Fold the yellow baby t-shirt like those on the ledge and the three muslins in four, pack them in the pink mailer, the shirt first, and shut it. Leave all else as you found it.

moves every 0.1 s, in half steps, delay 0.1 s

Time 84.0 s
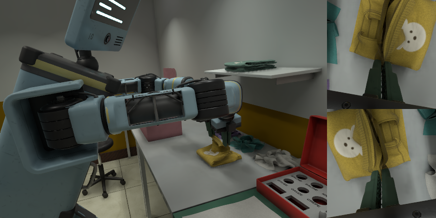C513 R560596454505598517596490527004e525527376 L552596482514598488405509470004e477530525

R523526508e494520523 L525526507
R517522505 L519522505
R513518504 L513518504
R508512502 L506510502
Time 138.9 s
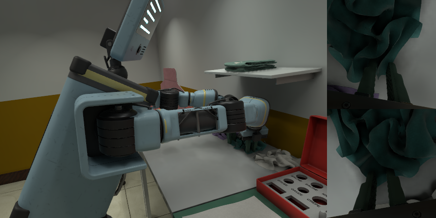C513 R592615472499597522600500507017e546546401 L580615502502600501409502458017e503548499

hold
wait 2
R490506497 L500506500500500500496
R483506493 L500506500500500500492
R482506491
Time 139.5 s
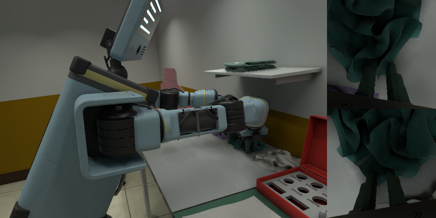C513 R591615472499598522600500507017e546546400 L580615502502600501409502458016e503548500

R481506493 L500506500499500502495
R485506494
R487506494 L500506500
R490504497
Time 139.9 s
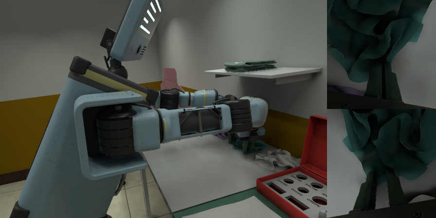C513 R588615471499598522600500507017e549545395 L580615502501600501409501458002e503549498

R494502498499500502525
R496496499e501486496
R498490499e502486499
R500488500494498498500
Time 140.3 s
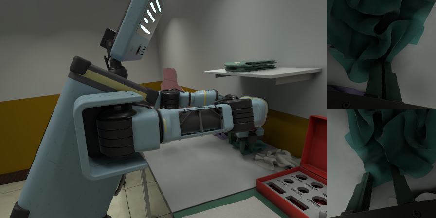C513 R587614470498598522600500507038e549543394 L580615502501600501409501458002e503549497

R500492500490496499500
R499494502488496499500
R500496500488496499500
R500496500486496498500
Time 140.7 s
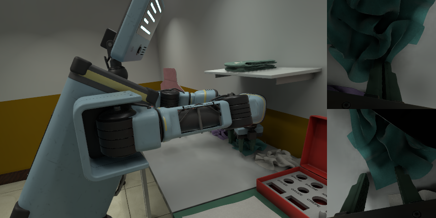C513 R586612470499599516600500508042e548542397 L580615502501600501409501458002e503549498

R502496501486496498500
R501498502488496499500
R500500500488498499500
hold
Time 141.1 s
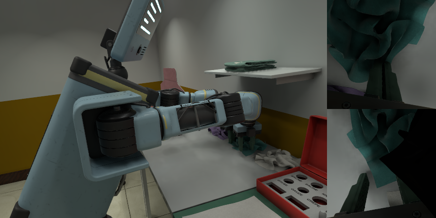C513 R587611470500600506599500512042e545542404 L580615502501600501409501458002e503549498

hold
hold
R505502495500498500500
R511502491
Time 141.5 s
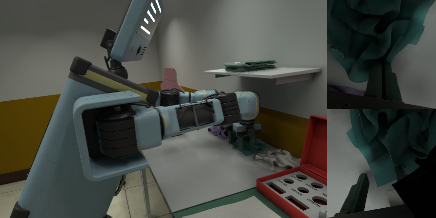C513 R586611470500600503599500512042e544542406 L580615502501600501409501458002e503549498

R516502488498498499500
R516504486
R514506487498498499500
R511508491498498499500
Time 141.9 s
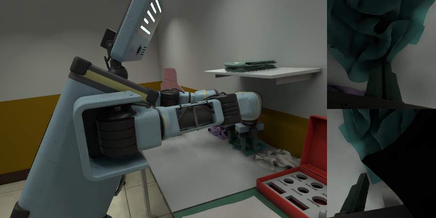C513 R589612468500600502599499513042e544543406 L580615502501600501409501458002e503549498

R505510495
R502512499
R502512501
R499512502
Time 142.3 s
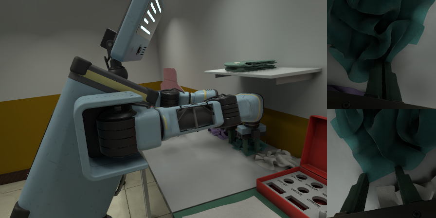C513 R591613466500600501599499514042e544544406 L580615502501600501409501458002e503549498

R500510500
R500510500
hold
hold
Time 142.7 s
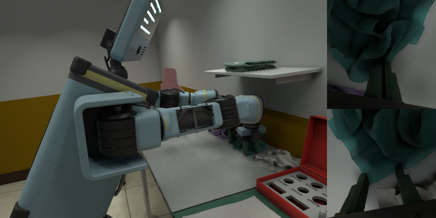C513 R591615467501600502599499514042e543545406 L580615502501600501409501458002e503549498

R500508500500500500494
hold
hold
hold
R502508501500500500497
